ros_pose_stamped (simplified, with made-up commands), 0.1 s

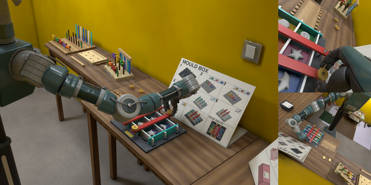R 570 -435 74, 0 0 -100, 44 90 0, 32, tips 15 23 124, 24 70 125, 6 70 125, -10 40 66, -21 40 59. Base. Camera -449 -973 833, 70 50 -50, 59 -81 2
pose: {position: {x: 0.5702, y: -0.4353, z: 0.0743}, orientation: {x: -0.224, y: -0.975, z: 0.000, w: 0.001}}
gripper: {position: 0.0319}
thumb: {thumb_x: 0.0148, thumb_y: 0.0233, thumb_z: 0.1242}
index: {index_x: 0.0239, index_y: 0.0699, index_z: 0.1253}
middle: {middle_x: 0.0062, middle_y: 0.0705, middle_z: 0.1249}
ring: {ring_x: -0.0097, ring_y: 0.0402, ring_z: 0.0663}
little: {little_x: -0.0209, little_y: 0.0395, little_z: 0.0590}
base: {forward: 0.0000, left: 0.0000, turn_left: 0.000}

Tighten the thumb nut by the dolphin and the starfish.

pose: {position: {x: 0.5692, y: -0.4356, z: 0.0752}, orientation: {x: -0.224, y: -0.974, z: 0.000, w: 0.001}}
gripper: {position: 0.0315}
thumb: {thumb_x: 0.0151, thumb_y: 0.0236, thumb_z: 0.1243}
middle: {middle_x: 0.0062, middle_y: 0.0705, middle_z: 0.1248}
ring: {ring_x: -0.0097, ring_y: 0.0403, ring_z: 0.0665}
little: {little_x: -0.0214, little_y: 0.0395, little_z: 0.0587}
base: {forward: 0.0001, left: 0.0000, turn_left: -0.001}
